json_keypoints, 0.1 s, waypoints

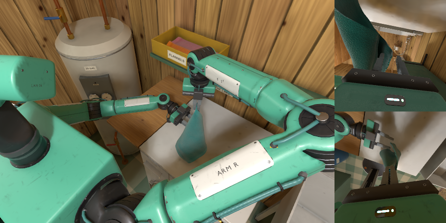R 531 -175 348, -1 -1 -100, 42 -91 1, 3. L 582 -161 154, -13 -98 -17, 99 -13 0, 36. Base. Camera 52 -377 899, 54 39 -75, 56 -83 -3
{"right": {"points": [532.2, -173.3, 468.1, 526.6, -164.5, 348.0, 536.0, -185.0, 348.2]}, "left": {"points": [597.5, -43.4, 173.7, 610.0, -164.3, 153.7, 554.5, -157.1, 153.5]}, "base": [0.0, 0.0, 0.000]}

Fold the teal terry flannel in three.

{"right": {"points": [532.0, -173.0, 468.4, 527.0, -165.4, 348.3, 535.3, -183.5, 348.5]}, "left": {"points": [596.7, -48.4, 171.4, 607.5, -168.8, 150.3, 556.0, -162.2, 150.0]}, "base": [0.1, 0.2, 0.000]}
